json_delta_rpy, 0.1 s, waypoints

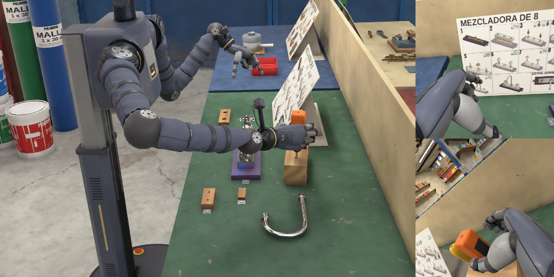R 590 -196 202, 17 95 -25, 98 -18 0, 68, tips 15 5 124, 21 88 126, 4 88 125, -13 89 122, -27 90 109. L 428 389 173, 15 -48 -86, -95 -31 0, 72, tips 15 13 123, 15 -105 124, 6 -44 74, -10 -40 66, -21 -39 59. Base. Camera 498 -1589 838, -11 89 -43, 99 10 -6

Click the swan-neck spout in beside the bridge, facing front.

{"right": {"position": {"x": -2.2, "y": -14.9, "z": 7.2}, "rotation": {"roll": -3.0, "pitch": 0.5, "yaw": -0.2}, "grip": 0.72, "thumb": {"thumb_x": 0.8, "thumb_y": 0.0, "thumb_z": 0.0}, "index": {"index_x": 0.0, "index_y": 0.6, "index_z": -0.1}, "middle": {"middle_x": -0.5, "middle_y": 1.0, "middle_z": 0.0}, "ring": {"ring_x": 0.0, "ring_y": 0.2, "ring_z": 0.0}, "little": {"little_x": -0.3, "little_y": 0.8, "little_z": -0.7}}, "left": {"position": {"x": 0.1, "y": 0.3, "z": 0.3}, "rotation": {"roll": 0.2, "pitch": 0.1, "yaw": 0.0}, "thumb": {"thumb_x": 0.1, "thumb_y": 0.1, "thumb_z": 0.0}, "index": {"index_x": 0.2, "index_y": 0.8, "index_z": -0.2}, "middle": {"middle_x": 0.0, "middle_y": 0.0, "middle_z": 0.1}, "ring": {"ring_x": 0.0, "ring_y": 0.1, "ring_z": 0.0}, "little": {"little_x": -0.6, "little_y": 0.1, "little_z": 0.0}}}
